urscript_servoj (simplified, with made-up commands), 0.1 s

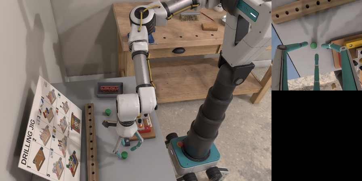R joints 76 -1 -109 78 79 -70 -138, 527 148 60, -1 -1 -100, -75 -66 1, 50, tips 0 -43 199, 22 13 200, -22 13 199. Torso joints 498. Camera 660 639 944, -21 -67 -72, -97 25 5
servoj([1.3264, -0.0151, -1.9015, 1.3648, 1.3868, -1.2177, -2.4091])
rq_move(182)
set_thumb([0.000, -0.043, 0.199])
set_index([0.022, 0.013, 0.200])
set_middle([-0.022, 0.013, 0.199])
set_torso([0.498])

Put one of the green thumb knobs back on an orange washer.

servoj([1.3157, -0.0517, -1.9062, 1.3035, 1.3874, -1.2050, -2.5240])
rq_move(190)
set_thumb([0.000, -0.031, 0.199])
set_index([0.023, 0.013, 0.199])
set_middle([-0.023, 0.013, 0.199])
